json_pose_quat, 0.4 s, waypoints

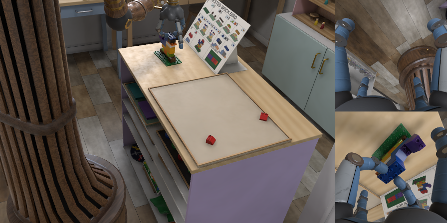R 710 -190 919, 0 0 -100, 82 -58 0, 25, tips 0 -23 162, 116 0 177, 0 22 161, -116 0 177. L 428 493 640, 0 0 -100, 85 -53 0, 195, tips 0 110 179, 110 0 179, 0 -110 179, -110 0 179. Base. Camera -848 -930 1787, 71 33 -62, 46 -89 5
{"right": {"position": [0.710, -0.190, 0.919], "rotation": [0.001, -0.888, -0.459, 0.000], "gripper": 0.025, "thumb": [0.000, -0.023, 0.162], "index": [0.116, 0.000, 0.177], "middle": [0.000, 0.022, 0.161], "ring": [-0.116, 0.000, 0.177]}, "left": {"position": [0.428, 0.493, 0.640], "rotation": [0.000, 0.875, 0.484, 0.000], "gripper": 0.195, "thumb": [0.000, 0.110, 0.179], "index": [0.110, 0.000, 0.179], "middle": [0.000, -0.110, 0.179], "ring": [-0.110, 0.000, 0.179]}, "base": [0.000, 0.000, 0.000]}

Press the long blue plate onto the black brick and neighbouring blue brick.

{"right": {"position": [0.710, -0.190, 0.901], "rotation": [0.001, -0.888, -0.459, 0.001], "gripper": 0.011, "thumb": [0.000, -0.008, 0.151], "index": [0.117, 0.000, 0.176], "middle": [0.000, 0.000, 0.145]}, "left": {"rotation": [-0.001, 0.875, 0.484, 0.000]}}
